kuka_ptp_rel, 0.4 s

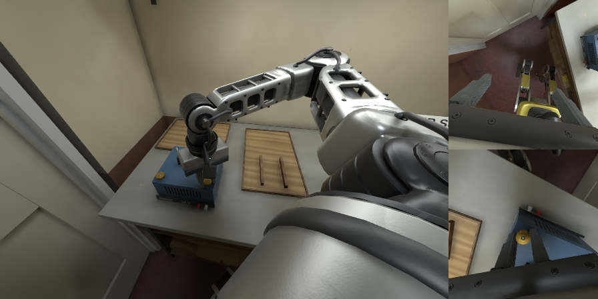R joints 100 58 -104 131 -90 82 -92, 326 -196 103, 0 0 -100, 25 97 0, 24. L joints 155 50 -111 116 -41 100 -117, 282 192 366, 0 0 -100, 0 -100 0, 110. Torso joints 351. Base. Head -42 42. Camera 102 -57 451, 55 -50 -67, -67 -74 0

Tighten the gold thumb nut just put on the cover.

R: PTP_REL {A1 0.14, A2 -0.06, A3 -0.18, A4 0.19, A5 -0.27, A6 0.03, A7 47.94}
R: GRIP(0.2)
